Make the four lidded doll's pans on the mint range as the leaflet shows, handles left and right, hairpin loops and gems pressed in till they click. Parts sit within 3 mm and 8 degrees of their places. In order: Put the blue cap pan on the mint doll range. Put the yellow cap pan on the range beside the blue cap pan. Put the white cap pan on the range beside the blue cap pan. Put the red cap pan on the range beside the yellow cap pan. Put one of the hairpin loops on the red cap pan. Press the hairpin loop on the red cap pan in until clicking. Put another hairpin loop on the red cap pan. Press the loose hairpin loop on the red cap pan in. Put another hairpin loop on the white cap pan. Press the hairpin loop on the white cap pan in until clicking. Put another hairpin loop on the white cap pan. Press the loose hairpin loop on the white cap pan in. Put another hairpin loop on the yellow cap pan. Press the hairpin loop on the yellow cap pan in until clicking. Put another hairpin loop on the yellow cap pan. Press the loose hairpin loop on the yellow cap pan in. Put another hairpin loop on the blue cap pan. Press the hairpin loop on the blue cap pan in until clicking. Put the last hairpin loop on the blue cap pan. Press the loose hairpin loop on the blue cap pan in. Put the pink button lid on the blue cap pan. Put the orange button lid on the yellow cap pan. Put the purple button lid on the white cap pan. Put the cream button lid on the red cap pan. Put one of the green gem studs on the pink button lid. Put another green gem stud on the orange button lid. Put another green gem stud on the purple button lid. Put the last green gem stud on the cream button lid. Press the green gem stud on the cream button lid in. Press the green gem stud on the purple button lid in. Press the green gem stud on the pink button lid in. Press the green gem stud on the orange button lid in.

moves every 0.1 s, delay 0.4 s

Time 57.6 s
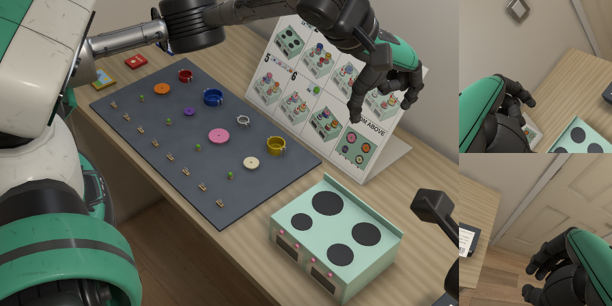C545 R571638318500600504591499541012t515533624i521560625m504561625r488561622l472563609e482622265 L553636409500600501406500465044t515493624i515412625m506456575r490460567l479461559e485632457

R509551499505487499500e506550505
R508555505506486498500e505551509
R507558514507485498500e506554515
R505560522506484497500e507554521
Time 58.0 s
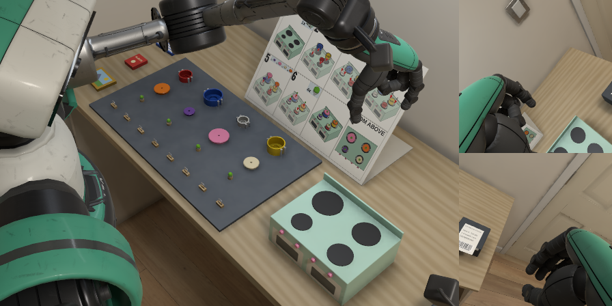C545 R575655313499599511584495554012t515533624i521560625m504561625r488561622l472563609e485642264 L553636409500600501406500465044t515493624i515412625m506456575r490460567l479461559e485632457

R502559532507483496500e506552526
R499556540507483495500e504550530
R497553547507483494500e504546534
R495548553508483493500e503542537
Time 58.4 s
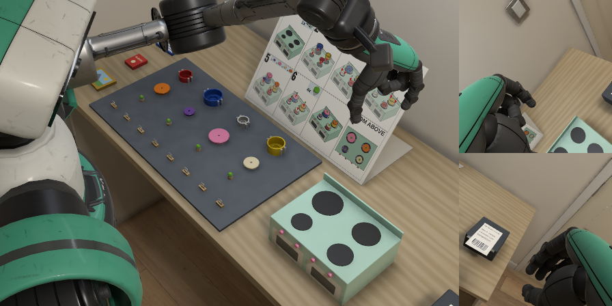C545 R578676317499598519572488568012t515533624i521560625m504561625r488561622l472563609e487659267 L553636409500600501406500465044t515493624i515412625m506456575r490460567l479461559e485632457

R492542557508484493500e501537539
R490535559508485493500e500532540
R489528558507486492500e500526539
R487522556507486492500e499522537
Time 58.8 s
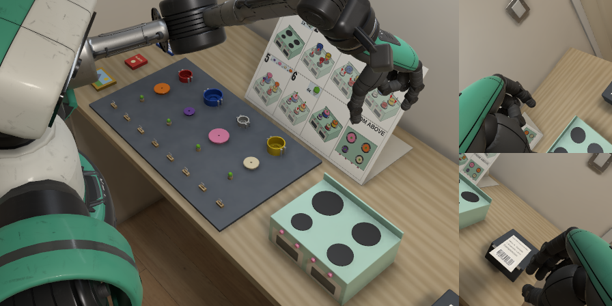C545 R578701335500596529550475582012t515533624i521560625m504561625r488561622l472563609e490680280 L553636409499600501406500465044t515493624i515412625m506456575r490460567l479461559e485633457

R487516552507488493500e499518533
R488512546506490494500e499514529
R490508538505492494500e498510524
R491504529504494495500e498506519
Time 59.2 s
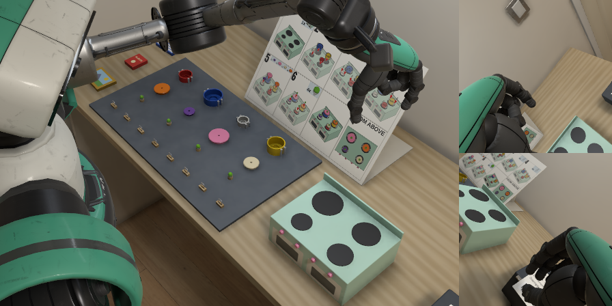C545 R574715360502592540527461588012t515533624i521560625m504561625r488561622l472563609e490694298 L553636409499600501406500465044t515493624i515412625m506456575r490460567l479461559e485632457

R494502520503496497500e499504513
R497501510e500502507
R499500503
R500499500500500500500
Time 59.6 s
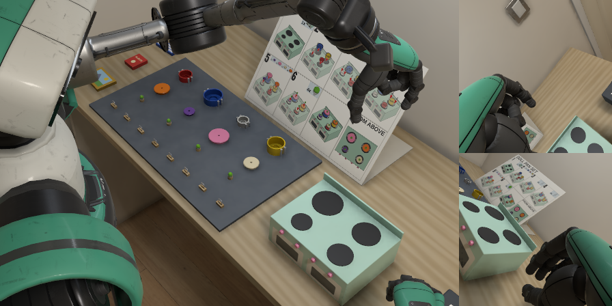C545 R569720379504588548511452587012t515533624i521560625m504561625r488561622l472563609e490701310 L553636409499600501406500465044t515493624i515412625m506456575r490460567l479461559e485632457

hold
hold
hold
L501502502499501501500
L502506507498502502500
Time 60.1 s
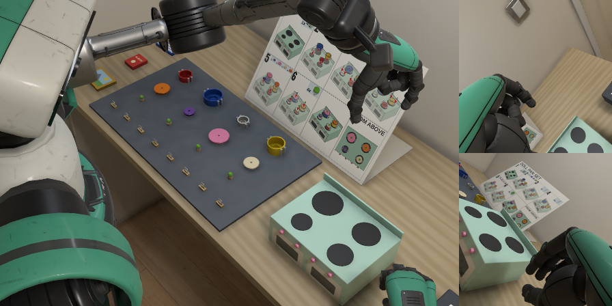C545 R568720383504587550507450586012t515533624i521560625m504561625r488561622l472563609e489702314 L553636409499600501406500465044t515493624i515412625m506456575r490460567l479461559e485632457

L504510513496504504500e498513508
L506516520494506505500e497520511
L507522528492508506500e495525515
L507528534490510507500e491531518
L507535541488511506500e489535519
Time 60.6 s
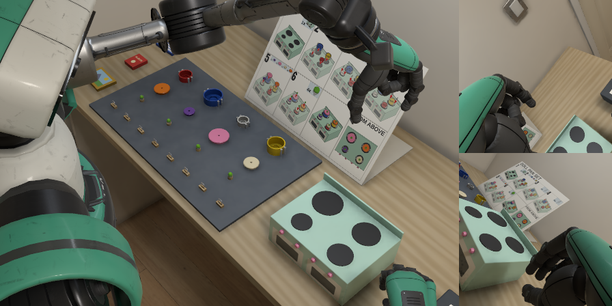C545 R568720383504587550507450586012t515533624i521560625m504561625r488561622l472563609e489702314 L554637410498600499406498467044t515493624i515412625m506456575r490460567l479461559e484633458

L506541549487511505500e484539521
L502548557487510503500e479542522
L497555564488509501500e473544523
L491560570488508499500e467544522
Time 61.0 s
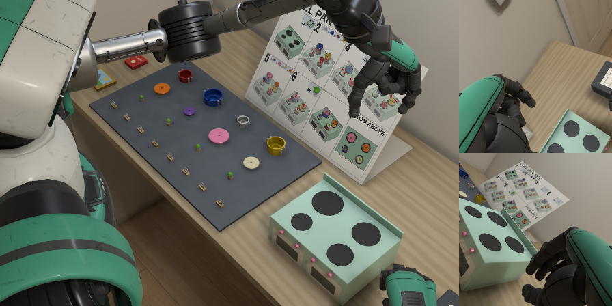C545 R568720383504587550507450586012t515533624i521560625m504561625r488561622l472563609e489702314 L556646421488599488403486479044t515493624i515412625m506456575r490460567l479461559e482644464

L484565575490506497500e462542521
L476567579493504494500r500500499e456539520
L467567581496503493500e452535518
L457565582499501493500e450530516
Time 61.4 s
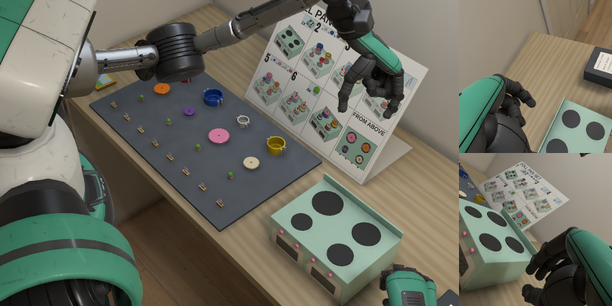C545 R568721383504587550507450586012t515533624i521560625m504561625r488561622l472563609e489702314 L556670448480593471402479500044t515493624i515412625m506456575r490460567l479461559e469667476

L449561581503500493500e449524514
L444555579507499493500e449517512
L440547575510499493500e450511510
L439538569512500495500e454506509
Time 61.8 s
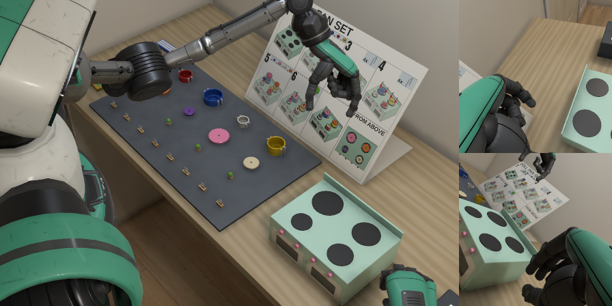C545 R568720383504587550507450586012t515533624i521560625m504561625r488561622l472563609e489702314 L547695478484591463401486508044t515493624i515412625m506456575r490460566l479461559e455679482

L440529563513500496500
L445521555513500497500
L451514547513500499500
L458509539512501500500
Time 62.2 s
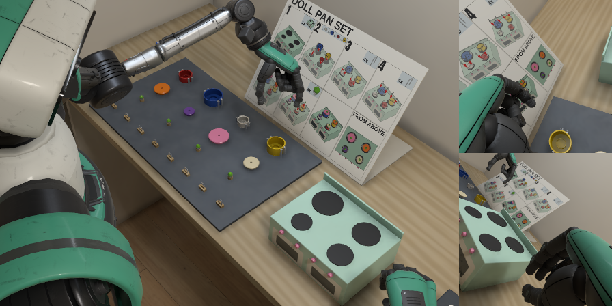C545 R568720383504587550507450586012t515533624i521560625m504561625r488561622l472563609e489701314 L524719512495595470400497507044t515493624i515412625m506456575r490460566l479461559e433687487

L466504531510501500500
L475502522507501500500
L485501513504500500500
L494500506502500501500
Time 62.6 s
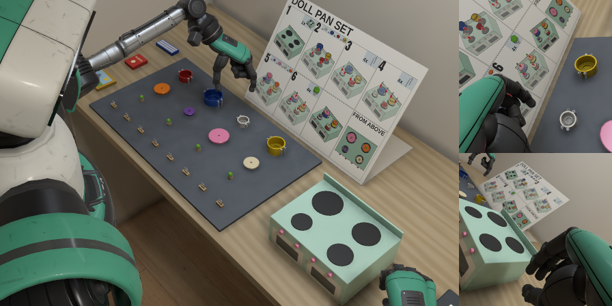C545 R568720383504587550507450586012t515533624i521560625m504561625r488561622l472563609e489702314 L500729537500599488400501507044t515493624i515412625m506456575r490460566l479461559e416687490

hold
hold
hold
hold
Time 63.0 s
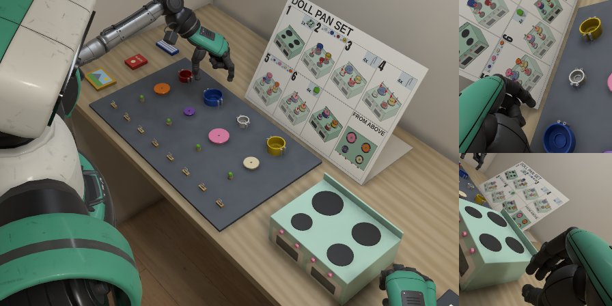C545 R568720383504587550507450586012t515533624i521560625m504561625r488561622l472563609e489702314 L489731548501600499400501508044t515493624i515412625m506456575r490460566l479461559e410685491

L500505500
L500513500
L500523501
L500530502
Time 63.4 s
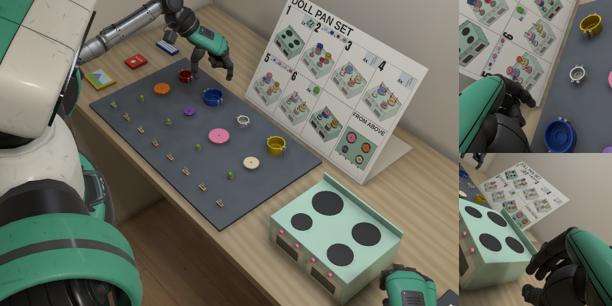C545 R568720383504587550507450586012t515533624i521560625m504561625r488561622l472563609e489702314 L489730548500600500400500508044t515493624i515412625m506456575r490460566l479461559e410685491

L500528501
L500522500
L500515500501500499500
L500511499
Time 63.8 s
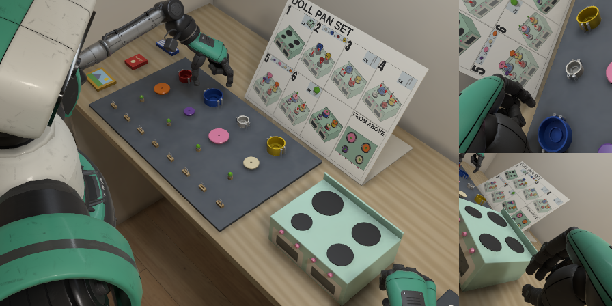C545 R568720383504587550507450586012t515533624i521560625m504561625r488561622l472563609e489702314 L489738549500600500400500508044t515493624i515412625m506456575r490460566l479461559e411686491

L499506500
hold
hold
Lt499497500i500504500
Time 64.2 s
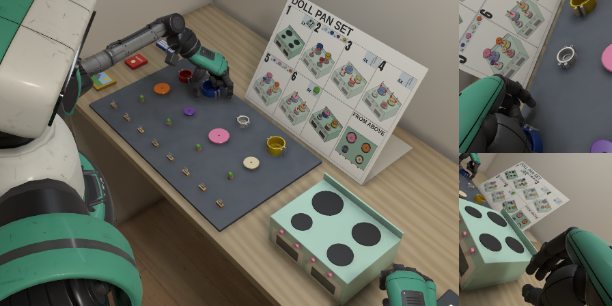C545 R568720383504587550507450586012t515533624i521560625m504561625r488561622l472563609e489702314 L489747549501600500400501508044t515493624i515412625m506456575r490460566l479461559e415688489

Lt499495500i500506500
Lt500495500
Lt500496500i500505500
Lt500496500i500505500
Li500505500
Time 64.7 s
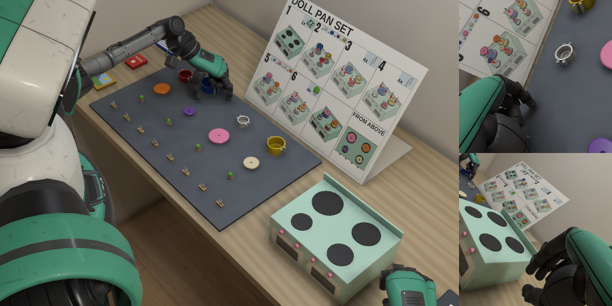C545 R568720383504587550507450586012t515533624i521560625m504561625r488561622l472563609e489702314 L489748549501600500400501508042t515492624i515414625m506456575r490460566l479461559e415688489

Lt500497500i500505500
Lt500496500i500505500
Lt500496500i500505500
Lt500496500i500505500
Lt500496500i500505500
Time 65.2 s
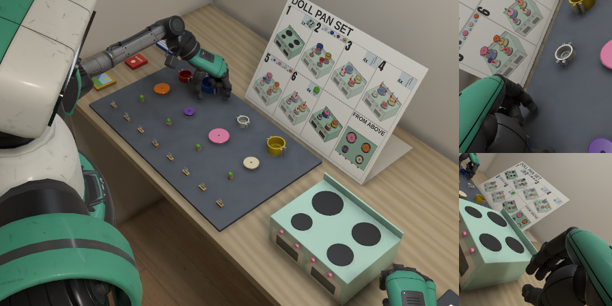C545 R568720383504587550507450586012t515533624i521560625m504561625r488561622l472563609e489702314 L489748549501600500400501508032t515486624i515422625m506456575r490460566l479461559e415688489

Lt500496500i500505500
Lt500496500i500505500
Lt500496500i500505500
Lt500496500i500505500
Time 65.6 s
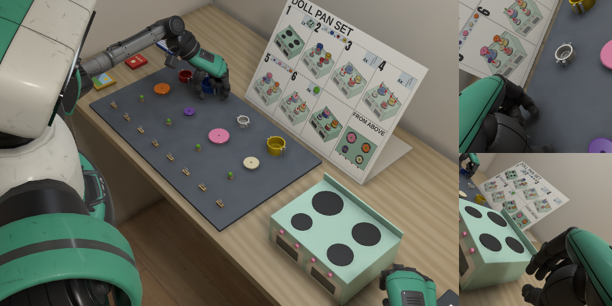C545 R568720383504587550507450586012t515533624i521560625m504561625r488561622l472563609e489702314 L489748549501600500400501508024t515481624i515428625m506456575r490460566l479461559e415688489

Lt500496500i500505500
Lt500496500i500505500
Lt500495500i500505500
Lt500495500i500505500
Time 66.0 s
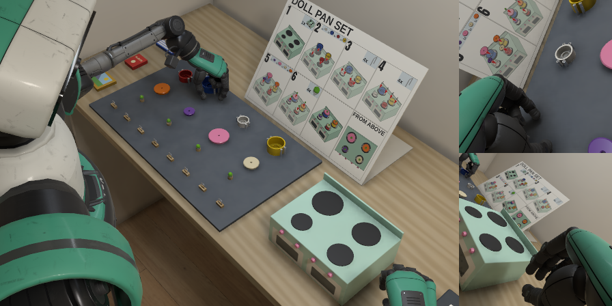C545 R568720383504587550507450586012t515533624i521560625m504561625r488561622l472563609e489702314 L489748549501600500400501508017t515477624i515433625m506456575r490460566l479461559e415688489

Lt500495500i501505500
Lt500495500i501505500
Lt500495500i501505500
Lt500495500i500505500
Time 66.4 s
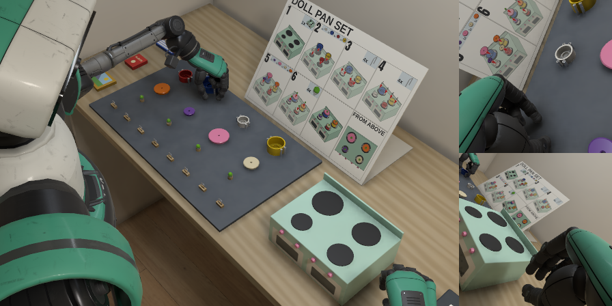C545 R568720383504587550507450586012t515533624i521560625m504561625r488561622l472563609e489702314 L489748549501600500400501508009t515472624i515439626m506456575r490460566l479461559e415688489

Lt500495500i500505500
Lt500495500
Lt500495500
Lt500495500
